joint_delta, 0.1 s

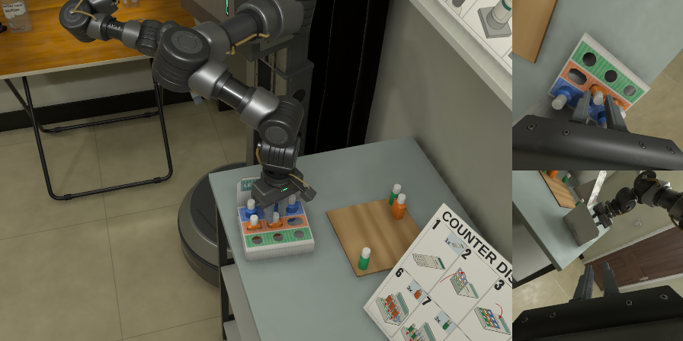R joints 62 8 -106 132 16 -54 -19, 306 181 1042, 27 93 -26, 35 16 92, 17. L joints 99 9 108 120 69 -1 50, 325 540 934, 0 0 -100, 100 -4 0, 27. Torso joints 769. Base. Camera 898 1197 1964, -43 -55 -71, -80 60 2

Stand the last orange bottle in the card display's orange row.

R499499500501501499499500 L530512468522507529464509 B500500500
